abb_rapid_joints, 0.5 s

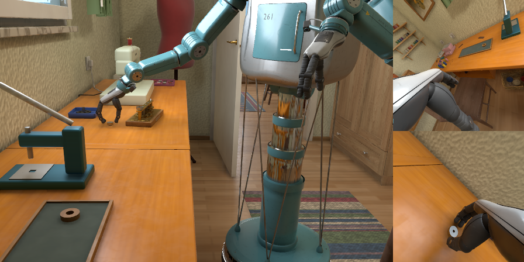R joints 23 30 -3 49 11 -39 32, 491 -535 24, 0 0 -100, 78 -63 0, 36, tips 15 22 124, 24 73 125, 6 72 125. L joints 7 39 -4 132 24 -94 36, 407 319 269, 0 0 -100, -98 -20 0, 96, tips 15 12 123, 21 -106 124, 4 -106 125. Torso joints 421. Base. Camera 1171 758 413, -64 -71 -29, -75 66 2
T_ROB_R: MoveAbsJ [23.4,29.6,-2.5,48.7,10.8,-39.3,32.0], vmax, fine, tool0;
T_ROB_R: g_MoveTo 35.9;
T_ROB_R: Set_thumb [15.4,22.0,124.0];
T_ROB_R: Set_index [23.7,73.5,124.8];
T_ROB_R: Set_middle [6.3,72.4,125.2];
T_ROB_L: MoveAbsJ [7.3,39.2,-3.8,132.2,23.9,-94.2,36.4], vmax, fine, tool0;
T_ROB_L: g_MoveTo 96.0;
T_ROB_L: Set_thumb [15.2,12.0,123.1];
T_ROB_L: Set_index [21.2,-105.6,124.2];
T_ROB_L: Set_middle [4.1,-106.2,125.3];
Set_torso [420.9];
Set_base [0.0,0.0,0.0];

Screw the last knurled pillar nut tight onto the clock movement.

T_ROB_R: MoveAbsJ [24.6,29.0,-2.8,45.6,10.4,-37.2,31.8], vmax, fine, tool0;
T_ROB_R: g_MoveTo 27.5;
T_ROB_R: Set_thumb [15.4,26.6,123.8];
T_ROB_R: Set_index [23.7,66.8,125.1];
T_ROB_R: Set_middle [6.2,66.8,125.0];
Set_base [0.0,-0.1,0.0];
